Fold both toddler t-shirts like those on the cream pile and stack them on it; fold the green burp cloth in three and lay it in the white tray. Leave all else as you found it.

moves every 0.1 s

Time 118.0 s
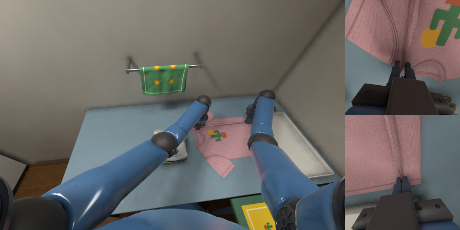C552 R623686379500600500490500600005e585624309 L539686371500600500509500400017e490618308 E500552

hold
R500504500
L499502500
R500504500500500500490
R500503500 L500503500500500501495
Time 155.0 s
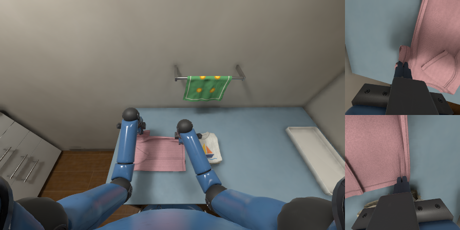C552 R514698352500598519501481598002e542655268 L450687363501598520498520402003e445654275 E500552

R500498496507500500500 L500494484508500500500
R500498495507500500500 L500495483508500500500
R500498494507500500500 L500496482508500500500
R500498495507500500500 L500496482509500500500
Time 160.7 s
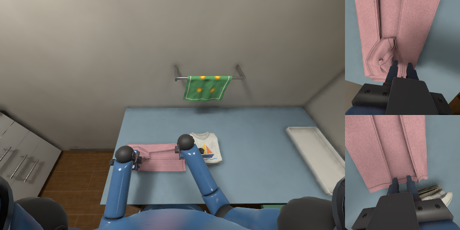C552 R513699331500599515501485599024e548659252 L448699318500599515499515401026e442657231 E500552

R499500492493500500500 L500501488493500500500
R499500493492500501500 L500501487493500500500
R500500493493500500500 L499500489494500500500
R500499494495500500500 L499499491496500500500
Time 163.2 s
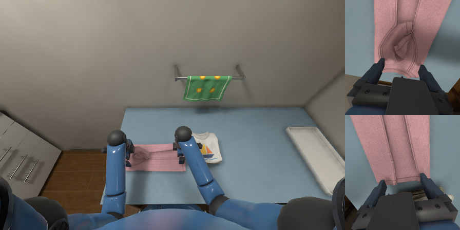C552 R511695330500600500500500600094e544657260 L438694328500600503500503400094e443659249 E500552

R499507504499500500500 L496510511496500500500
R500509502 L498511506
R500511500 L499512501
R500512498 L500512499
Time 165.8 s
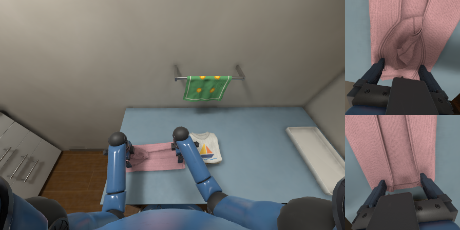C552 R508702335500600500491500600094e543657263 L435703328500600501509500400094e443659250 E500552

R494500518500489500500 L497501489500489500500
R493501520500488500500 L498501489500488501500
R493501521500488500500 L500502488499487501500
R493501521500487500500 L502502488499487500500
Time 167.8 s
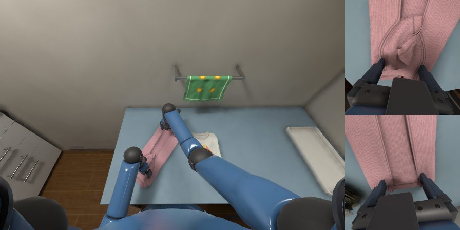C552 R494703374500600500413500549094e527636300 L457703309499600501587501451094e440657232 E500552

R495501512500487499500 L525501497499487500500
R495502511500488500500 L525502498500487499500
R495502511499488500500 L526502499500487499500
R496501510500487500500 L527502500500487500500
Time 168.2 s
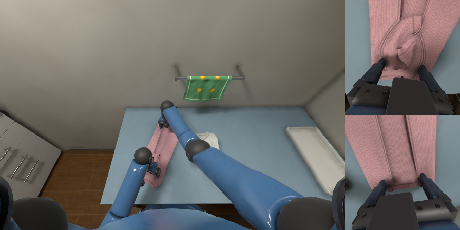C552 R492702379500600500405500531094e524630307 L468703308499600501595501469094e439658235 E500552

R496501509500487500500 L528502501500487500500
R495501509500488499500 L528501501499488499500
R495502508500488499500 L528502502499488499500
R495501506500489500500 L525502502500488500500
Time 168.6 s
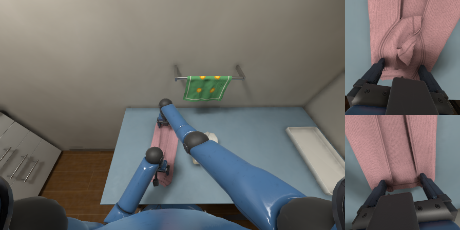C552 R490703382500600500401500513094e522623312 L480703309499600500599501487094e440659241 E500552

R494501505500490500500 L521502502500489500500
R495501504500492500500 L515502502500492499500
R496501502500495500500 L510501502500495499500
R498501501500497499500 L506501501500497500500
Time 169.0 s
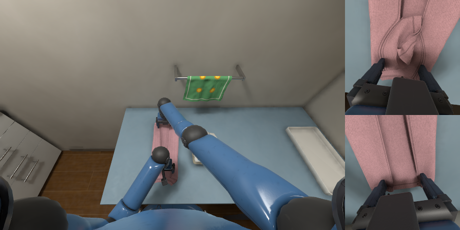C552 R488703384500600500400500502094e520617315 L486703309499600501600501497094e441659244 E500552

L503502501499498500500
hold
L501501500
hold
R500500500500501500490 L500500501501500500490
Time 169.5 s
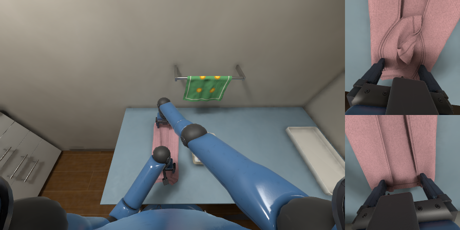C552 R488702384500600500400500501094e519616316 L487703309499600500600501498094e442659245 E500552

R500498499500501500490 L500498501501500500490
R501494499500501500490 L500494501502500499490
R500489500500502500500 L500488502504500499490
R500486500500502500490 L500485503505500500490
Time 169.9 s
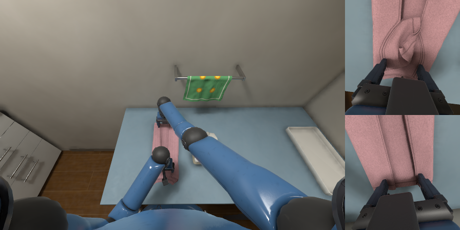C552 R488700383500600500400500503084e520620313 L487700310500600503600500498084e441659244 E500552

R501484500500502500460 L500485505506500500460
R502487500500506500460 L498487507506504500460
R503491500500511500460 L496490510504510501460
R505493501500515500465 L494493514503515502473
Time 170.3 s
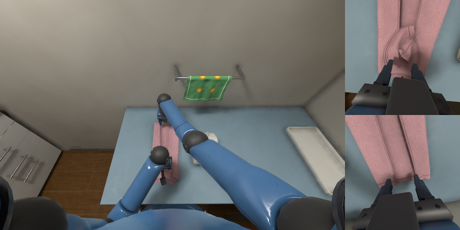C552 R489694384500600500401500512053e521623312 L486694313500599511600501491045e441659244 E500552

R508494501500517500500 L490494519503517503500
R511494500500517500500 L488494524502518503500
R513495500500517500500 L486495528502518503500
R514495501500518500500 L485495530503518503500
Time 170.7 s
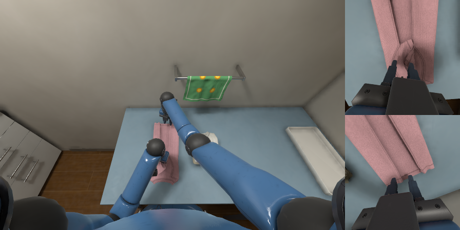C552 R493692384500600501407500538032e524626310 L481692323500599515593505465032e444659248 E500552

R514496500499518500500 L485496531503518503500
R513497500500517500500 L486497532503518503500
R513498500500517500500 L487497532503518504500
R512499500500517500500 L490498531502518503500
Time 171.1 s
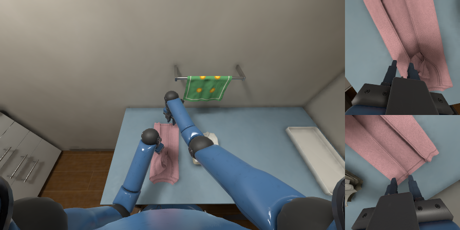C552 R499690384500600500421500562032e527628309 L475690337500598519580511441032e447658256 E500552

R510499500500517500500 L493499529501518503500
R508499500500517500500 L496499526500517503500
R507500500500517500500 L498499524499517502500
R507501500500516500500 L498500524498517502500
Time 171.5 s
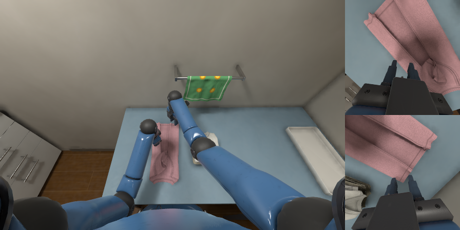C552 R503690384500600500440500580032e529630308 L473690350502598518560513421032e449657266 E500552

R507501499500516500500 L498501524497516503500
R506501499500517500500 L499501523497516503500
R505501500500517500500 L499501523497516502500
R505501500500516500500 L499501522497516502500
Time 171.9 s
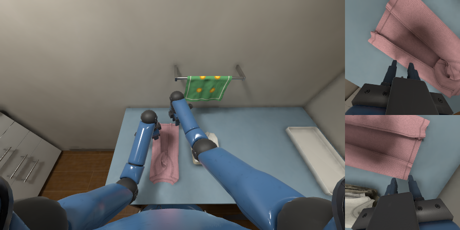C552 R506691384500600500463500593032e531631307 L472691360502599513538511408032e451653278 E500552

R505502499500516500500 L498501522497516502500
R504503499500516500500 L498502522497516502500
R502503499499516500500 L499502521498517502500
R501503499499514500500 L500502520498514502500
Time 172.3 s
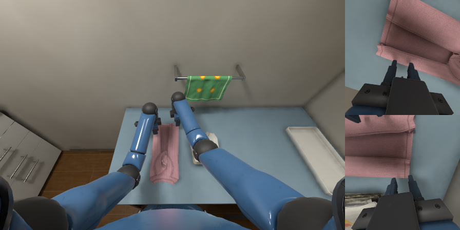C552 R507692383500600500487500599032e532632307 L472692370501600508513507401032e453648289 E500552

R501503500500509500500 L500503519497509501500
R500505500500506500500 L500505519497506501500
R499507500500505500500 L500506519497504501500
R499507500500503500500 L500507517498503500500
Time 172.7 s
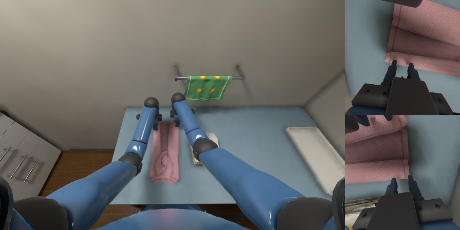C552 R507694383500600500499500600032e532631307 L472694379500600503502503400032e455642299 E500552

R499506500500502500500 L500506514498503500500
R499505499500502500500 L500505510498502500500
R499503499500502500500 L500503507499501500500
R499501500 L500501504500501500500
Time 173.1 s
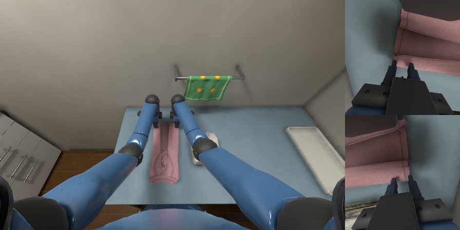C552 R507697383500600500502500600032e531631307 L472697384500600500499500400032e456637305 E500552

R499500500 L500500501
hold
hold
hold
R500502500 L501502501
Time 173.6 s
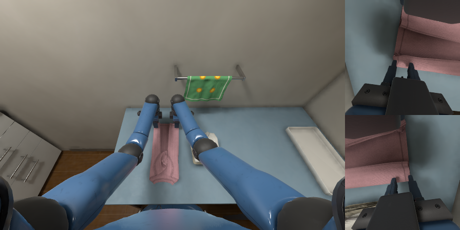C552 R507697383500600500502500600032e531631308 L472697384500600500498500400032e456636306 E500552

R500506500 L501506501
R500510500501500500500 L501510502
R499512500 L501512503
R499511499 L501510503
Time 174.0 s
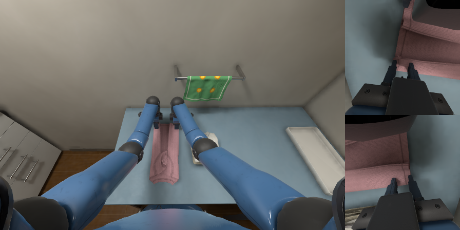C552 R507702383500600500502500600032e531631308 L472701385500600500498500400032e456635307 E500552

R499506500 L501507502
R500503500
L500501500
hold
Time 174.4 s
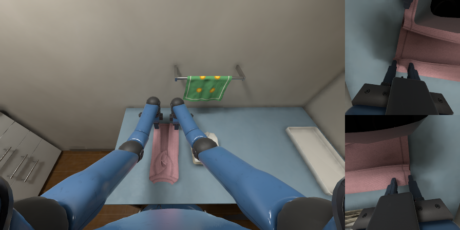C552 R507703384500600501502499600032e531630308 L472702386500600500498500400032e456634308 E500552

hold
hold
R500502500 L500502500
hold
R500502500 L500502500
R500503500 L500503500
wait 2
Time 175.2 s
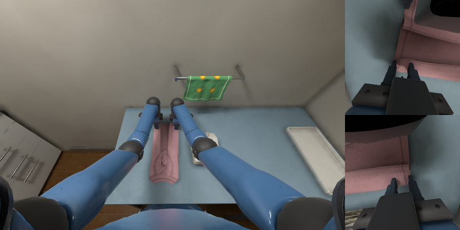C552 R506703384500600501502499600032e531630309 L473703386500600500498500400032e456634309 E500552

R500503499500500499490 L500503499500500500490
R500503497500500499490 L500503497500500500490
R500503495499500500490 L500503496500500500490
R500503495 L500503495
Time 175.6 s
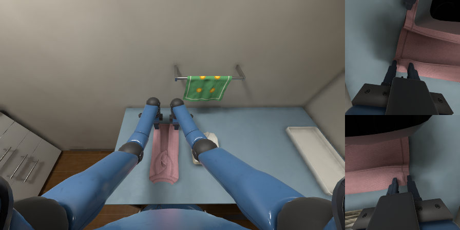C552 R506703383500600501502499600023e531631308 L473703385500600501498501400025e456635307 E500552

R500503495500500500490 L500504494
R500504494500500500490 L500504495499500500490
R500504495499500500490 L500503495499500500490
R500504497499500500490 L499504497499500500490
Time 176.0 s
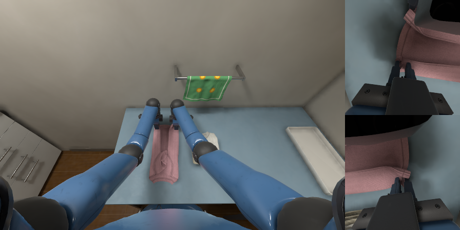C552 R506703381500600501502499600013e531633306 L473703383501600500498500400013e456637306 E500552

R500504499499500500493 L499504499499500501491
R500504499499500500494 L499504499500500501493
hold
L500504499499500500500
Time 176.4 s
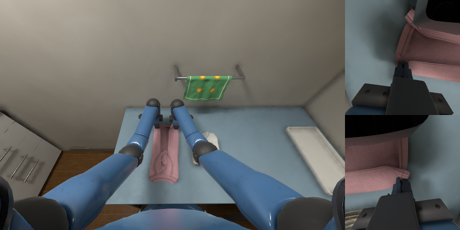C552 R506703381500600501502499600007e531633306 L473703383500600501498501400005e456637305 E500552

hold
L499504499
hold
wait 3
R500501499 L499501499500500500500
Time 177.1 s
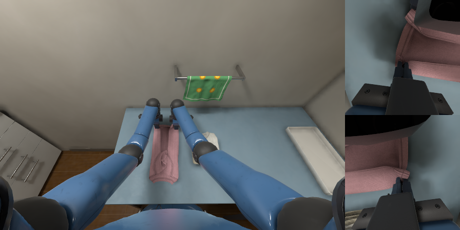C552 R506703381500600501502499600007e531633306 L473703383501600500498500400005e456637306 E500552

R500498498501500499500 L499497498501500500500
R500492498502500499500 L499491497502500501500
R500485496502499500500 L500485496503500501500
R500479495503499500500 L500480494503500500500
